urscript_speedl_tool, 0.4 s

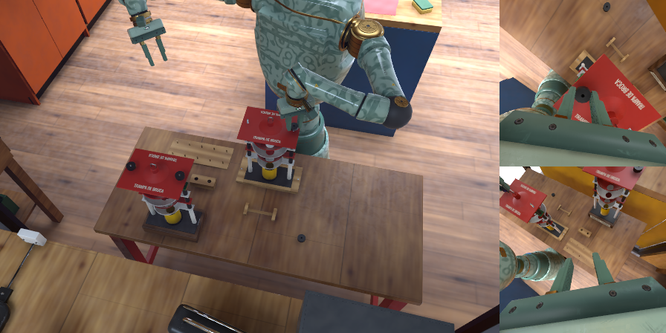R -334 900 1063, 27 85 -46, -86 0 -50, 36. L 118 1027 873, 1 100 0, -96 1 -28, 27. Base. Camera 1365, -2 82 57, 100 3 0

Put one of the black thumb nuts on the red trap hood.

speedl(in_tool([0.000, 0.000, 0.000, 0.00, 0.00, 0.00]), a=5) # right
rq_move(171) # right
speedl(in_tool([-0.001, 0.000, 0.011, 0.00, -0.01, 1.36]), a=5) # left
rq_move(211) # left
set_base([0.000, 0.000, 0.000])
